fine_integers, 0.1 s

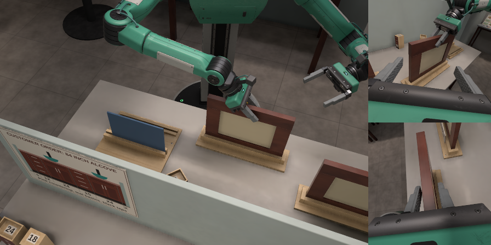R 664 69 227, 24 64 -73, 93 -35 -1, 35. L 602 275 272, 36 -90 -24, -93 -37 0, 110. Base. Camera 1449 -151 1177, -62 -2 -79, -1 100 -1
66359,6887,22714,-21255,-14619,-8387,3488,60166,27487,27197,16939,-11470,13256,10987,0,0,0

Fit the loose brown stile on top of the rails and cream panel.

66260,6956,22821,-21207,-14604,-8453,3488,60029,27473,27263,16943,-11489,13262,10987,-2,-3,-3
